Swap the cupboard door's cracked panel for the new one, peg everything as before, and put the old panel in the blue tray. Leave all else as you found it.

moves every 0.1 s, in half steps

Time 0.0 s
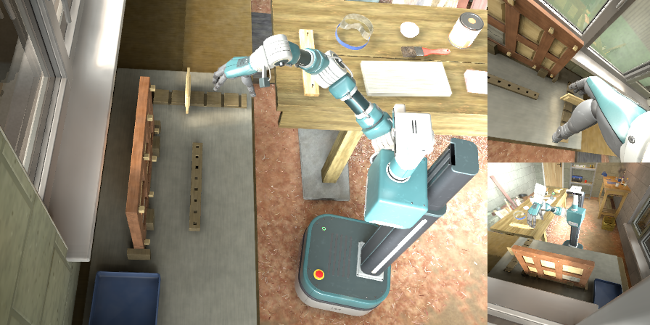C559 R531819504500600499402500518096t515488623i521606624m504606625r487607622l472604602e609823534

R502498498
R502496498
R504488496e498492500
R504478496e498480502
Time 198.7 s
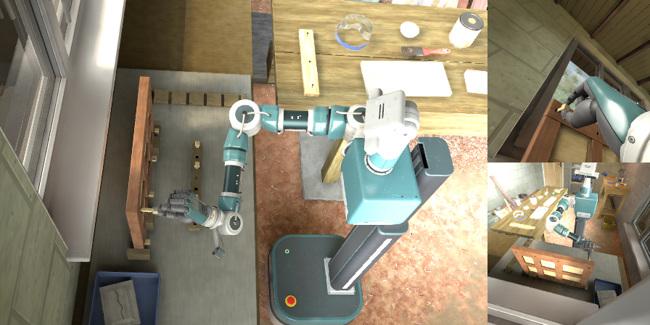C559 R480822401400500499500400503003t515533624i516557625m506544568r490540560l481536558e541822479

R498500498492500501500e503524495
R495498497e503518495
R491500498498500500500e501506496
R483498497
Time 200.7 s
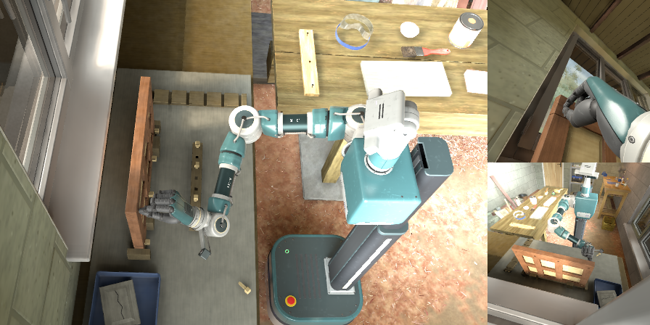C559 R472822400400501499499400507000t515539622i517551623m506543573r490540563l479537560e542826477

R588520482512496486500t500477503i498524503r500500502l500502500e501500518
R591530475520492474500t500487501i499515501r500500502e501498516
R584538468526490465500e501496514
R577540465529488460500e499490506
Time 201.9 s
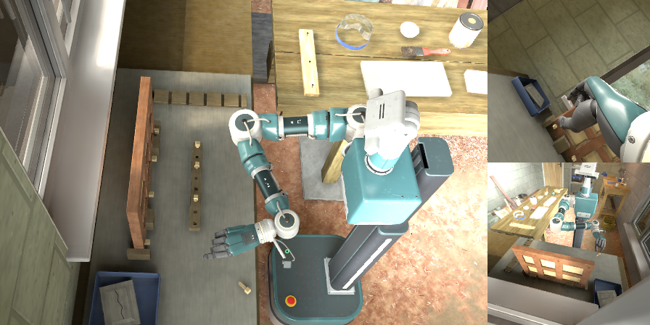C559 R522849380432573501436442449026t515519625i515576626m506544574r490540566l479539560e542824470

R572544462529488460500
R572544460531488458500
R570546461531488458500
R568556463529488460500
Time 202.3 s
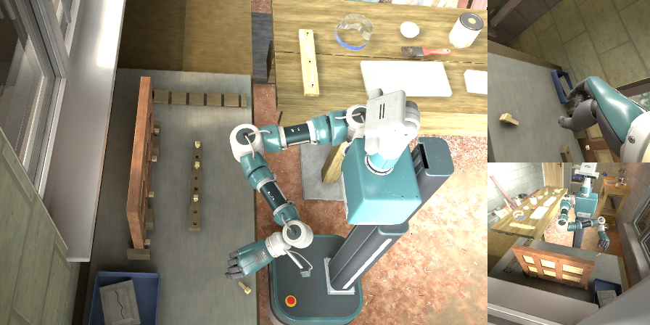C559 R538860372456589514429476434026t515519625i515576626m506544574r490540566l479539560e543827458

R563568466526490465500e517526448
R546580475518492474500e516532466
R528584487510496486500
R511570496505498493500e516550499
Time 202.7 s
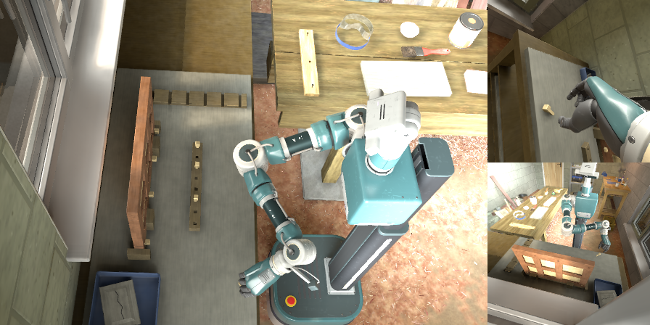C559 R549876368473593525430499428026t515519625i515576626m506544574r490540566l479539560e546833450

R504548499e517552505
R500528500e514544510
R502516502e511530506
Re505516505
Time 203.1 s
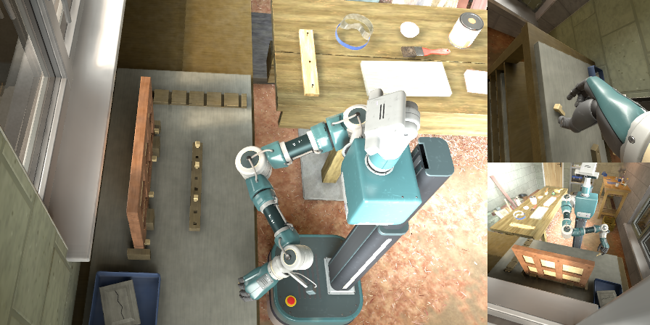C559 R549884367474593526431501428026t515519625i515576626m506544574r490540566l479539560e550842451

hold
hold
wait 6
R500500500
hold
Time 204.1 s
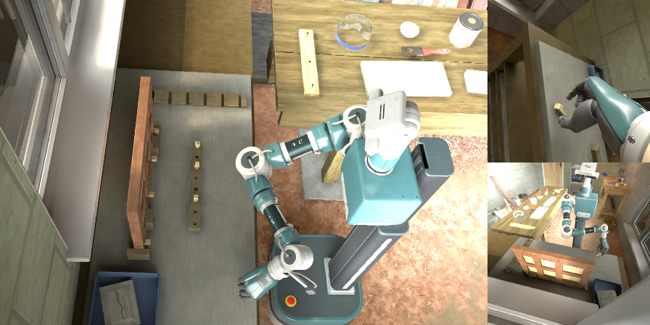C559 R549884368474593526431501428026t515519625i515576626m506544574r490540566l479539560e550843451

hold
hold
R502510500t500505500i500494500
R502520500e511524504
R502524502500502500500t500505500i500494500e515532505
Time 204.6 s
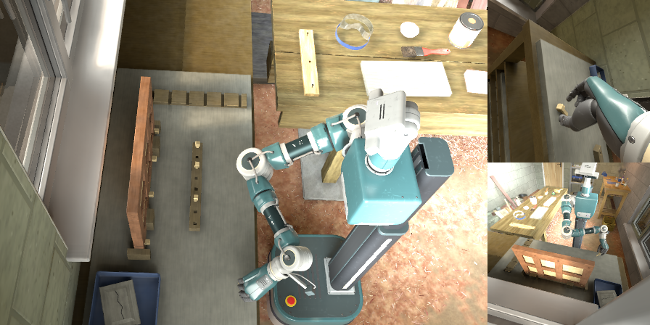C559 R549886367474593526431501428020t515523625i515572626m506544574r490540566l479539560e551845451

R502520502t500505500i500494500e513528504
R502514500t500505500i500494500e509518502
R502510500t500505500i500493500
Rt500505500i500493500
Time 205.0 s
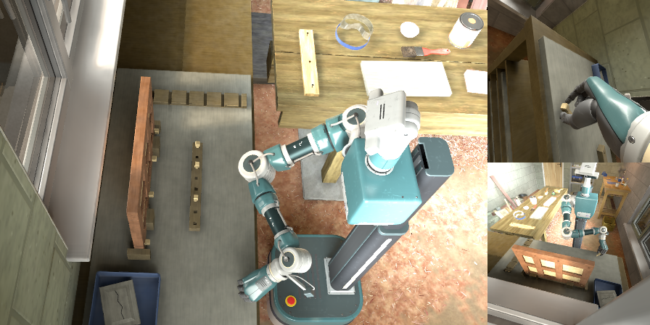C559 R549890368474593526430501428010t515529625i515564626m506544574r490540566l479539560e553849452

R502502500t500505500i501493500
Rt500505500i501493500
Rt500503500
Rt501511497i502488496m500500499r500501499l500500498
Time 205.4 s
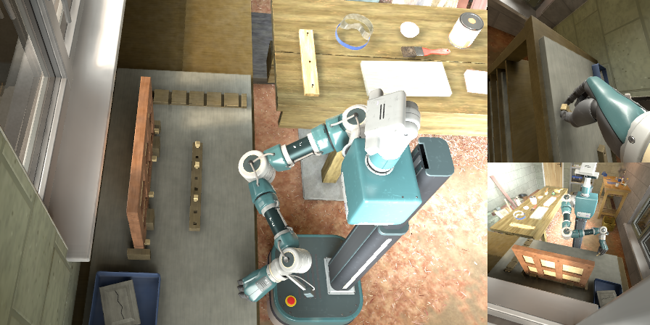C559 R549890368474593526430501428005t515531625i516559627m506544574r490540566l479539560e553849452

Rt502521492i504479490m500500497r500500497
Rt503529487i505471485l501500497
Ri503472486m500500497r500500497
Rt506528488i500472486m500500497r500500497l501501497
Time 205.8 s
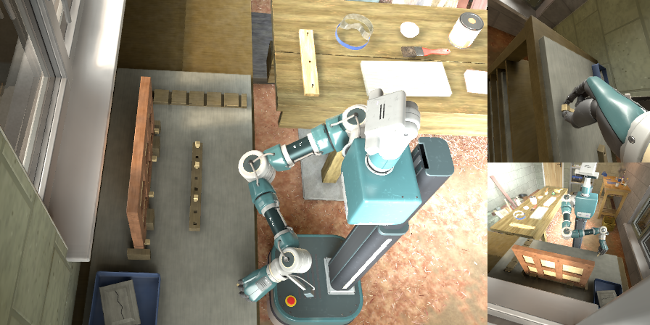C559 R549890368474593526430501428002t511534624i517557626m506544571r491540562l479539557e553849452

Rt509528489m500500497
Ri505472486m500500497r500500497l500500498
Rm500500497r500500497l500500498
Rl501498502
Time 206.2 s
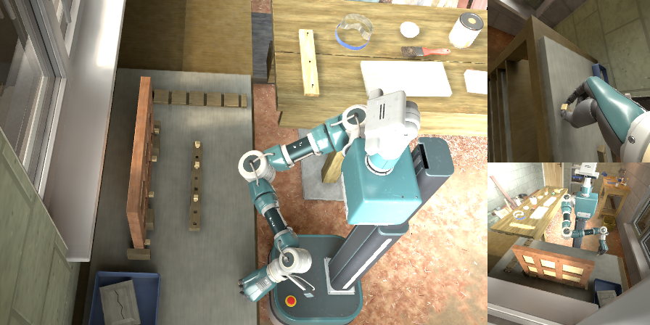C559 R549890368474593526430501428003t515533624i516557626m506544567r491540559l479539554e553849452

hold
Rt504529488
Rt503529488l502499502
Rl502499502
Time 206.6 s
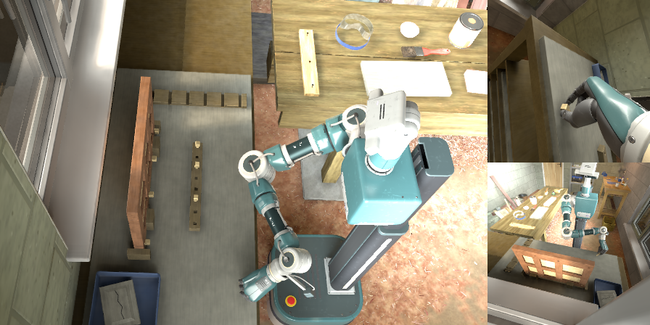C559 R549890368474593526430501428003t516533624i516557626m506544567r491540559l480537557e553849452

Rl502499502
hold
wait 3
R500480500
R496460501
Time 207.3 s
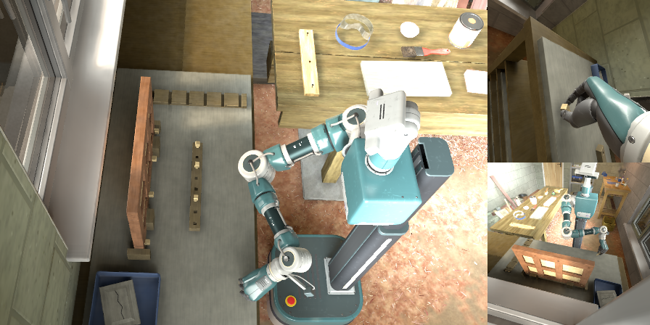C559 R549887368474593526430501428003t516533624i516557626m506544567r491540559l481536558e553849451

R492446501
R487442506500496502500
R474436515500490502500e473454521
R460434526500484502500e459424544
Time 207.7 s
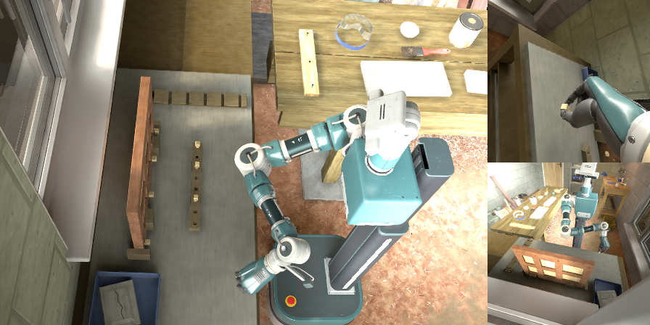C559 R544875370472593525434500425003t516533624i516557626m506544567r491540559l481536558e549843453

R445430535500478502500e459412563
R437428542500474502500e470426577
R433426545500472502500
R431424545501472504500
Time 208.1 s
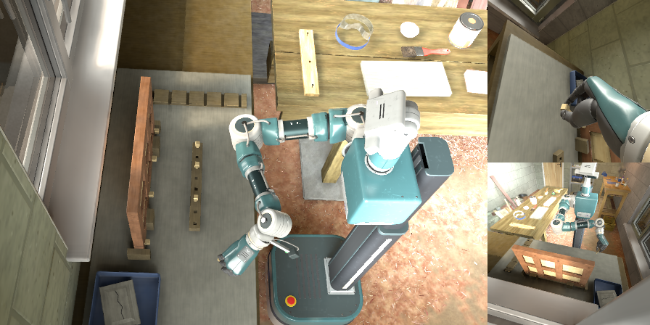C559 R530859378466592519449499414003t516533624i516557626m506544567r491540559l481536558e542827468

R431424543501472504500
R431426543500472502500
R431426543502472502500
R431426543502472502500
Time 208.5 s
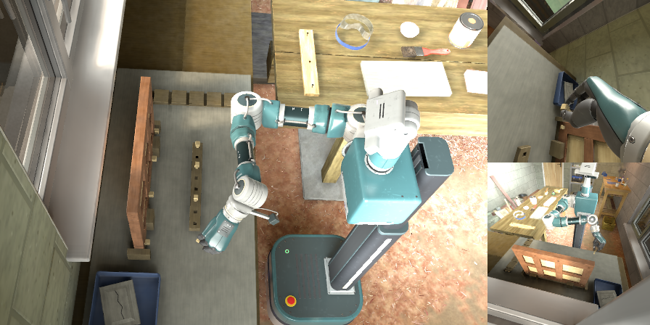C559 R515843388462591512468500405003t516533624i516557626m506544567r491540559l481536558e542818483

R431426543501472504500
R431426543501474504500
R431426543501474504500
R430430539500474502500
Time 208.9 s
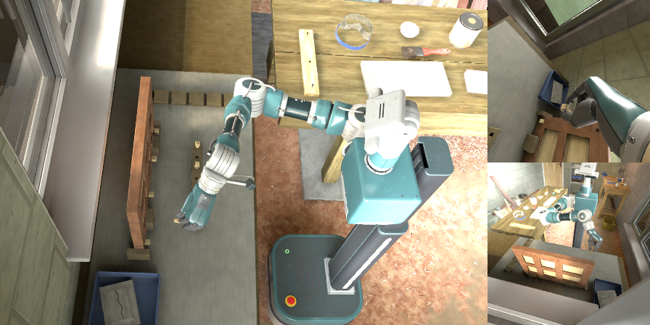C559 R499827397458591504488499401003t516533624i516557626m506544567r491540559l481536558e543811491

R425444532502478502500
R422460521502484502500
R436478508500490502500
R456492502
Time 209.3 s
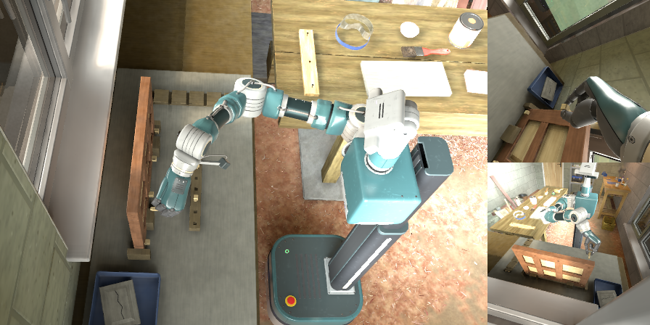C559 R484820401458591500498499400003t516533624i516557626m506544567r491540559l481536558e542807489

R475498499
R487498498
R495498497
hold
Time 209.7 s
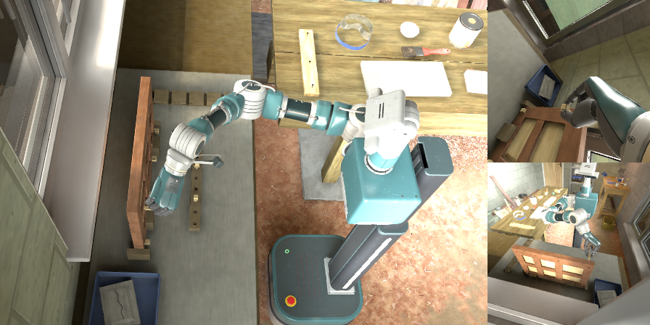C559 R481820401457590500498499400003t516533624i516557626m506544567r491540559l481536558e542807487

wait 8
R504500497
hold
hold
hold
R497496494
R493496493502498502500
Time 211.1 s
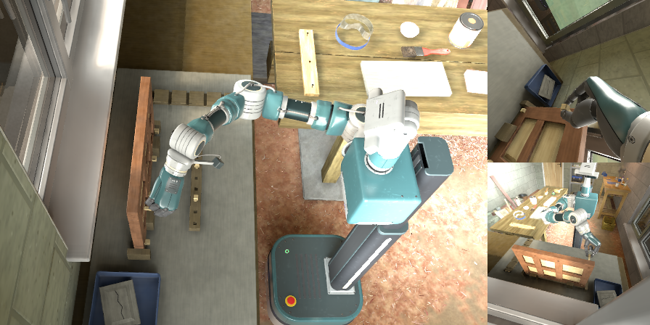C559 R480820401457590500498499400003t516533624i516557626m506544567r491540559l481536558e542807486

R491496494
R489498496
R489498498
R491498498
